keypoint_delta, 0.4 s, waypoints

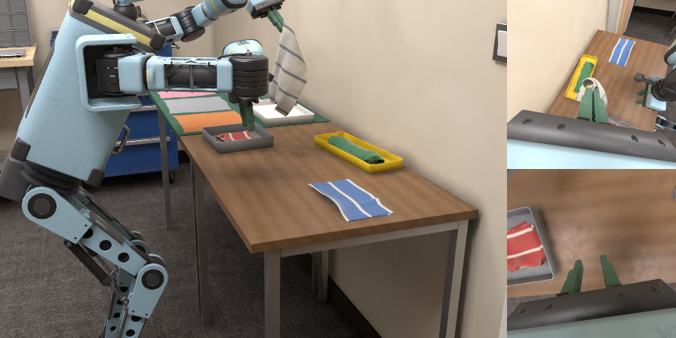R -22 474 1729, 13 99 5, 39 -1 -92, 32. L 87 206 1902, 53 70 -48, -81 25 -53, 2. Base. Camera 1381, 0 34 94, 100 1 0

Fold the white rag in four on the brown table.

R500500500 L500500500504499503497501498 B495434501
